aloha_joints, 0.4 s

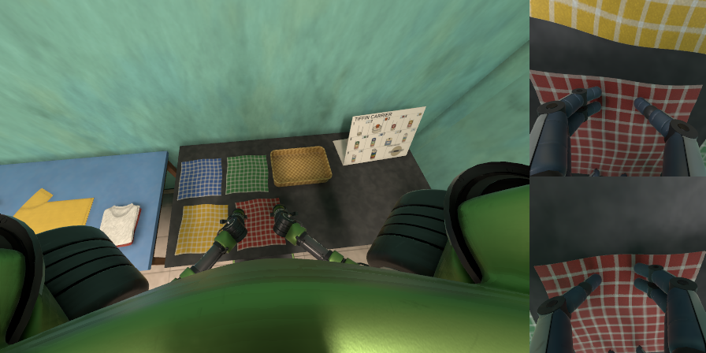R joints -42 -28 103 -35 -49 -121, 285 -99 23, 0 0 -100, -100 0 0, 44, tips 0 -31 145, 12 31 147, -12 30 146. L joints -43 -27 103 -35 -50 -120, 285 96 23, 0 0 -100, 100 0 0, 45, tips 0 32 145, 12 -30 146, -12 -30 146. Torso joints 778. Base. Camera 92 -7 962, 43 -5 -90, -11 -99 0
[-0.747, -0.476, 1.791, -0.608, -0.865, -2.096, 0.36, 0.000, 0.032, 0.145, 0.012, -0.030, 0.146, -0.012, -0.030, 0.146, -0.741, -0.480, 1.793, -0.611, -0.858, -2.107, 0.35, 0.000, -0.031, 0.145, 0.012, 0.031, 0.147, -0.012, 0.030, 0.146, 0.778, 0.000, 0.000, 0.000]

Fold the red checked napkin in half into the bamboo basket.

[-0.745, -0.473, 1.780, -0.612, -0.858, -2.091, 0.35, 0.000, 0.031, 0.146, 0.012, -0.031, 0.146, -0.012, -0.031, 0.146, -0.738, -0.476, 1.781, -0.615, -0.849, -2.102, 0.35, 0.000, -0.032, 0.145, 0.012, 0.030, 0.147, -0.012, 0.030, 0.146, 0.778, 0.000, 0.000, 0.000]
